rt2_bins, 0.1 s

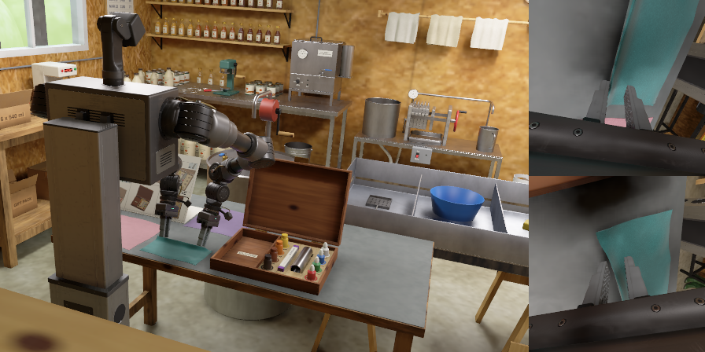R 362 -159 31, -41 11 -90, -91 3 42, 22. L 368 10 31, -42 -9 -90, -91 3 42, 22. Base. Camera -1246 -895 924, 90 28 -32, 31 -95 6

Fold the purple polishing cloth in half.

0 130 128 130 128 128 128 204 129 128 130 128 128 128 203 128 128 128
